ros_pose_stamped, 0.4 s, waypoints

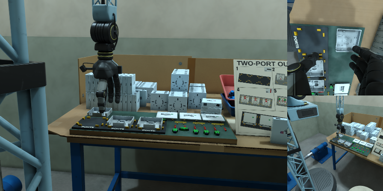R 570 192 87, 5 3 -100, 93 35 6, 101, tips 0 -64 176, 30 61 178, 0 61 178, -30 61 178. Base. Camera -257 -421 339, 86 46 -21, 47 -88 1
pose: {position: {x: 0.5698, y: 0.1918, z: 0.0867}, orientation: {x: 0.568, y: 0.823, z: 0.026, w: 0.014}}
gripper: {position: 0.1014}
thumb: {thumb_x: 0.0000, thumb_y: -0.0637, thumb_z: 0.1759}
index: {index_x: 0.0303, index_y: 0.0612, index_z: 0.1780}
middle: {middle_x: 0.0000, middle_y: 0.0610, middle_z: 0.1779}
ring: {ring_x: -0.0303, ring_y: 0.0608, ring_z: 0.1783}
base: {forward: 0.0000, left: 0.0000, turn_left: 0.000}

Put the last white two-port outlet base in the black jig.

pose: {position: {x: 0.5985, y: 0.2481, z: 0.0747}, orientation: {x: 0.567, y: 0.823, z: 0.027, w: 0.015}}
gripper: {position: 0.1020}
thumb: {thumb_x: 0.0000, thumb_y: -0.0636, thumb_z: 0.1759}
index: {index_x: 0.0303, index_y: 0.0616, index_z: 0.1780}
middle: {middle_x: 0.0000, middle_y: 0.0614, middle_z: 0.1779}
ring: {ring_x: -0.0303, ring_y: 0.0611, ring_z: 0.1783}
